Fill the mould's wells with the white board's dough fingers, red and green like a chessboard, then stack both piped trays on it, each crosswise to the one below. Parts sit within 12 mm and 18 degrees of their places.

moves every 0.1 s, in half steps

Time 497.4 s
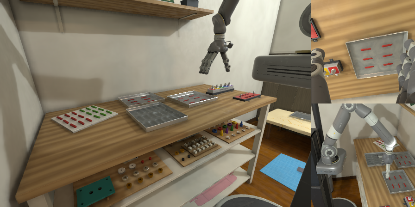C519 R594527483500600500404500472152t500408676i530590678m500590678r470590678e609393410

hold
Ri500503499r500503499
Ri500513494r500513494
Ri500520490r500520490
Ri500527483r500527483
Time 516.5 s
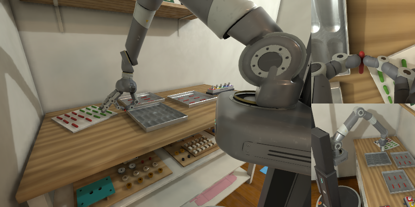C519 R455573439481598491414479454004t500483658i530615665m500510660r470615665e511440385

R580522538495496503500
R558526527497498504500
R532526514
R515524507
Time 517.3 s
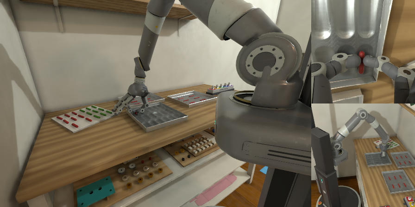C519 R466580444480597489415477453004t500483658i530615665m500510660r470615665e517442394

R500500498500498500500t500501500m500498499
Rm500499500
R500500498t500499500m500501500
R500498498t500497500m500502500
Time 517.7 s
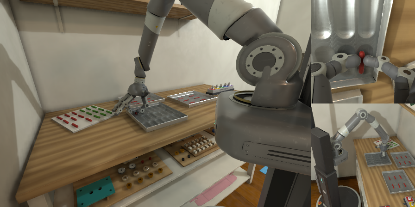C519 R466580444480597489415477452004t500483658i530615665m500511661r470615665e517442394

Rt500496500m500504500
R500494500t500493500i500502498m500509500r500502498
R500484500t500490500i500506495m500513499r500506495
R496476501t500493500i500508494r500508494e499490486
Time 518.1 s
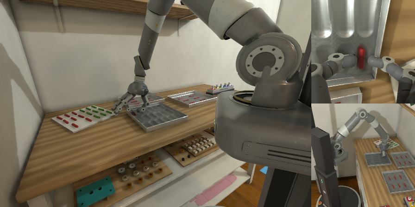C519 R466578444480597489415477452023t500475658i530618662m500521660r470618662e517441393

R483470503500496498500i500507495m500506500r500507495
R464472505503490496500i500504497r500504497
R433480512503482494500
R405488517505476493500
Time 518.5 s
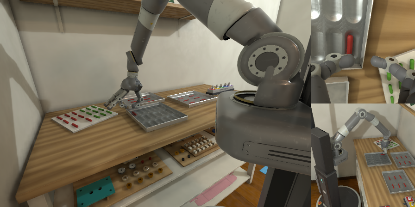C519 R455572446484598488420480444029t500473658i530624658m500524660r470624658e513442391

R384496519508472491500i500501499r500501499
R381500518508472491500
R395502517508474491500
R416502515507480495500
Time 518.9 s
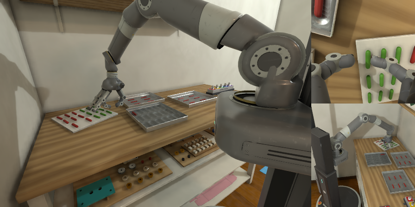C519 R431573449493599491432489428029t500472658i530624658m500525660r470624658e499458392

R446504508504488499500
R473508503504494501500
R491508502
hold
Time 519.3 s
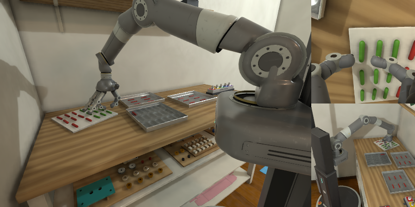C519 R426574450494600493435491425029t500472658i530623658m500525660r470623658e495465393

hold
hold
R502512498500498500500t500505500m500495500e494506497
R505526495
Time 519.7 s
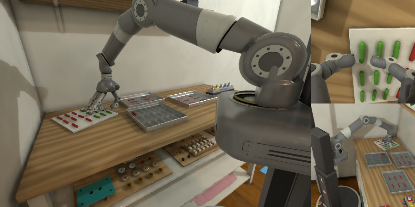C519 R426576450494600493436491424025t500474658i530623658m500522660r470623658e495465392

R505528495500498500500t500505500m500495500
R503520496t500504500m500495500
R502514498m500495500
R500508500t500503500m500495500
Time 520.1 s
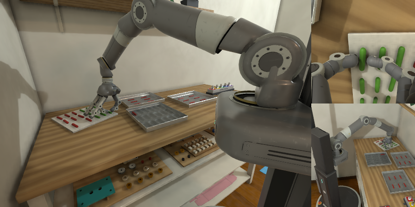C519 R427580449494600493436490424015t500478658i530623658m500517660r470623658e494467393

Rt500504500m500495500
Rt500504500m500495500
Rt500504500m500495500
Rt500505499m500495500
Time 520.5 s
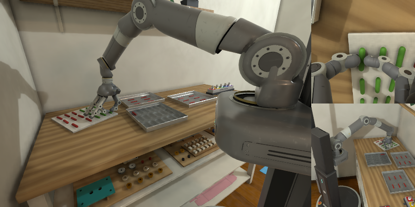C519 R427580449494600493436490424005t500483659i530623658m500511660r470623658e494467393

R500494500t500502499m500499500
R502486500t500500499i500499500m500498498r500499500
R508476500500502500500i500498502r500498502
R518468499500504500500t500502499i500498502m500496498r500498502
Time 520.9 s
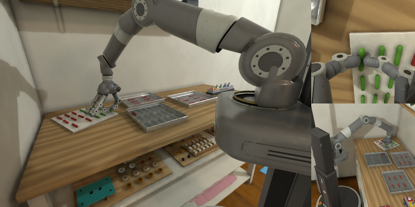C519 R428577449494600493436491424005t500483658i530620661m500511660r470620661e495465392

R545472500500510500500
R575478502500516500500
R604484501500522498500t500502499i500499501r500499501
R620490500500526498500e546432482
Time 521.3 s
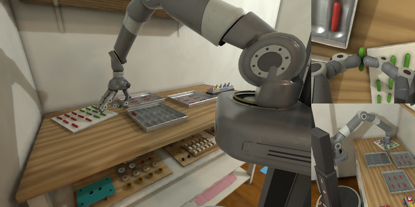C519 R446572450493600495426491434004t500483658i530620661m500510660r470620661e503452390

R624504499500528498500e543444486
R620516500498528498500e540458495
R596524500498522498500
R569528501500514498500
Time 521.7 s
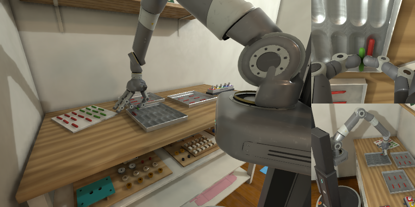C519 R470576450492600496415491449004t500483658i530619662m500510660r470619662e512442388

R537528499500508498500
R514522501
R502516498
R500512498
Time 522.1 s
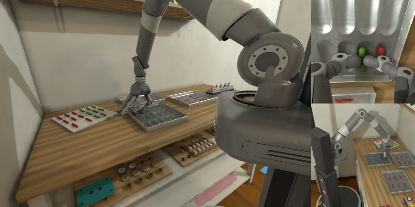C519 R473580450493600496413492451004t500483658i530619662m500510660r470619662e512442390

R500506500
hold
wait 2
R498500500t500501500m500498499
R496500497t500500499m500499500
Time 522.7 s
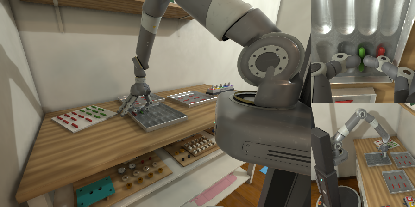C519 R473581450493600496413492451004t500483658i530619662m500510660r470619662e512443390

Rt500498500m500502500
Rt500497500m500503500
R500498500t500495500i500501499m500507500r500501499
R500494500t500488500i500503497m500514500r500503497
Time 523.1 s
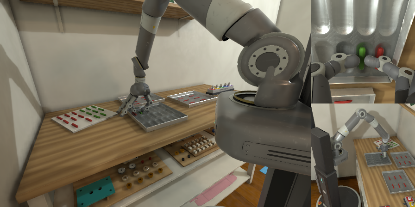C519 R473581449493600496413492451009t500481658i530619662m500513660r470619662e512443390

R500484500t500491500i500504496m500512500r500504496
R496476499t500495500
R484472497500498500500
R466470496500492500500i500503497r500503497
